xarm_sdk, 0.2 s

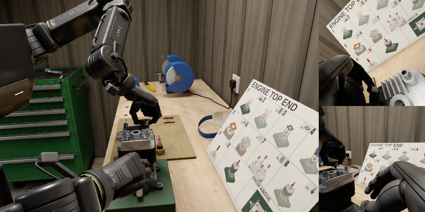R 482 -99 175, -18 76 -63, 79 49 36, 11, tips 13 27 105, 18 51 105, 3 51 105, -10 52 102, -23 53 92. L 481 80 190, 0 0 -100, -90 -44 0, 2, tips 13 -27 90, 16 -46 92, 5 -37 54, -8 -35 48, -18 -35 44. Base. Camera 625 -479 462, -18 92 -35, 98 18 -4
right.set_servo_cartesian([481.6, -98.7, 175.0, 149.8, -43.7, 143.5])
right.set_gripper_position(114)
right.move_thumb(12.7, 27.4, 104.5)
right.move_index(17.6, 50.9, 105.4)
right.move_middle(3.4, 50.8, 105.2)
right.move_ring(-10.4, 51.5, 102.4)
right.move_little(-23.2, 53.1, 91.6)
left.set_servo_cartesian([480.8, 80.3, 190.2, 179.9, 0.2, -63.7])
left.set_gripper_position(16)
left.move_thumb(13.3, -27.3, 90.1)
left.move_index(15.6, -45.6, 91.5)
left.move_middle(5.0, -37.2, 54.2)
left.move_ring(-8.3, -35.5, 48.4)
left.move_little(-18.3, -34.6, 43.9)
base.move(0.0, 0.0, 0.0)

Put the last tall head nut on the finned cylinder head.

right.set_servo_cartesian([481.6, -98.8, 174.9, 149.9, -43.6, 143.4])
right.move_index(17.6, 51.5, 105.8)
right.move_middle(3.4, 50.9, 105.2)
right.move_ring(-10.5, 51.4, 102.4)
right.move_little(-23.1, 53.6, 91.7)
left.set_servo_cartesian([480.0, 81.1, 187.5, 179.8, 0.3, -63.1])
left.set_gripper_position(6)
left.move_thumb(13.7, -31.4, 88.9)
left.move_index(16.4, -41.4, 89.5)
left.move_ring(-8.5, -34.9, 48.7)
left.move_little(-18.1, -34.6, 43.9)
base.move(0.1, -0.1, 0.0)
